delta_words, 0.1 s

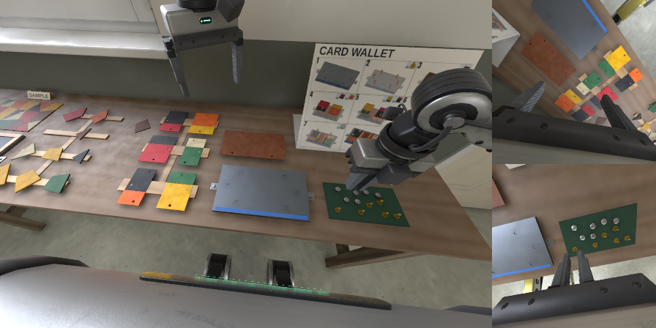R 251 328 182, 0 100 0, 99 0 -11, 15. L -72 180 345, 0 100 0, -90 0 -44, 106. Base. Head 5 54. Camera 434, 0 81 59, 100 0 0

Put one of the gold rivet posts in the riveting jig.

R left 4 down 36 near 15 tipaway 0 L left 16 down 17 away 12 ccw 19 B500500500 E499500
